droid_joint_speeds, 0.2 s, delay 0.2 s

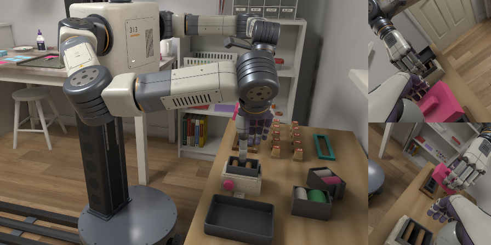R joints 74 40 -61 66 -73 95 102, 596 -236 885, 0 0 -100, -25 97 0, 66, tips 15 7 125, 21 87 125, 4 88 125, -12 88 122, -27 90 109. L joints 91 21 -88 88 97 -55 -11, 550 -62 911, 0 0 -100, -25 97 0, 62, tips 16 -11 124, 21 -87 125, 4 -87 125, -12 -86 122, -27 -83 109. Torso joints 590. Base. Camera 784 -842 1218, -46 79 -40, 87 50 0

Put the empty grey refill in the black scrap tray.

[-0.12, 0.00, -0.02, -0.01, -0.01, -0.08, -0.10, 0.31, 0.000, 0.000, 0.000, 0.000, 0.000, 0.000, 0.000, 0.000, 0.000, 0.000, 0.000, 0.000, 0.000, 0.000, 0.000, 0.00, 0.00, 0.00, 0.00, 0.00, 0.00, 0.00, 0.51, 0.000, 0.000, 0.000, 0.000, 0.000, 0.000, 0.000, 0.000, 0.000, 0.000, 0.000, 0.000, 0.000, 0.000, 0.000, 0.000, 0.000, 0.000, 0.00]
